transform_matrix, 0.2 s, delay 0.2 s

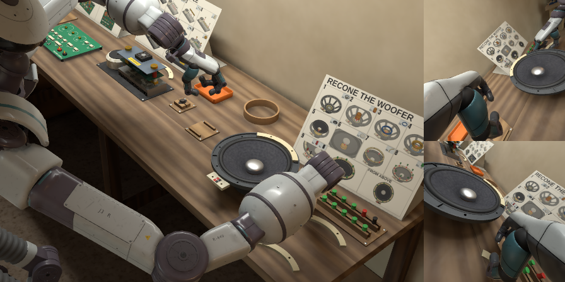R 869 -244 49, -1 0 -100, 47 88 0, 16, tips 24 33 134, 26 84 135, 9 54 92. L 679 162 208, 0 0 -100, -99 12 0, 15, tips 24 -33 133, 26 -84 135, 8 -54 93. Base. Camera 215 -1285 1172, 26 75 -60, 95 -30 3
right matrix: -0.885 0.466 -0.005 0.869 0.466 0.885 -0.001 -0.244 0.004 -0.003 -1.000 0.049; gripper: 0.016; thumb: 0.024 0.033 0.134; index: 0.026 0.084 0.135; middle: 0.009 0.054 0.092
left matrix: -0.124 -0.992 0.001 0.679 -0.992 0.124 0.002 0.162 -0.002 -0.001 -1.000 0.208; gripper: 0.015; thumb: 0.024 -0.033 0.133; index: 0.026 -0.084 0.135; middle: 0.008 -0.054 0.093
base: 0.000 0.000 0.000

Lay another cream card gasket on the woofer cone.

right matrix: -0.885 0.466 -0.005 0.868 0.466 0.885 -0.001 -0.244 0.004 -0.003 -1.000 0.024; thumb: 0.024 0.032 0.134
left matrix: -0.124 -0.992 0.000 0.679 -0.992 0.124 0.002 0.162 -0.002 0.000 -1.000 0.208; gripper: 0.016; index: 0.026 -0.084 0.136
